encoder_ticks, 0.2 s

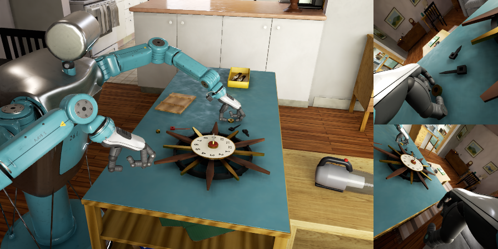R joints 110 77 -59 134 88 -79 33, 500 -263 163, 0 0 -100, 91 42 0, 28, tips 16 17 107, 17 77 107, 6 44 74. L joints 129 56 -123 84 71 -43 50, 711 399 -3, 0 1 -100, -99 -17 0, 21, tips 17 -22 107, 17 -72 108, 6 -43 74. Torso joints 53. Base. Camera 772 -893 655, -18 87 -47, 98 21 1
3296,2928,1379,3570,3052,1154,2425,28,16,17,107,17,77,107,6,44,74,3511,2683,652,3002,2859,1562,2620,21,17,-22,107,17,-72,108,6,-43,74,53,0,0,2048

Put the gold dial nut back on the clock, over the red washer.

3296,2927,1379,3569,3052,1153,2425,29,16,17,106,16,77,107,6,44,73,3506,2681,652,2999,2855,1566,2623,14,18,-26,107,18,-68,108,6,-43,74,53,0,0,2048
